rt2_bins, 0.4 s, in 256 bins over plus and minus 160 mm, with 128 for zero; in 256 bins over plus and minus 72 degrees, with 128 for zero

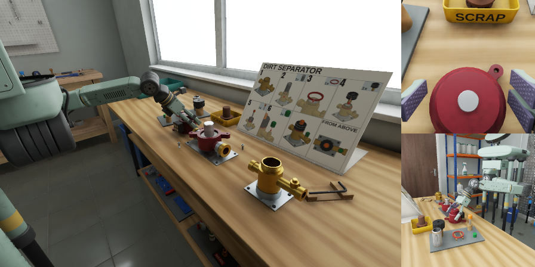R 747 83 46, 59 -18 -79, -28 -96 1, 98. Base. Camera 178 -501 390, 65 61 -45, 65 -75 -7

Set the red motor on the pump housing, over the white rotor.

0 128 128 127 128 128 128 132 128 128 128
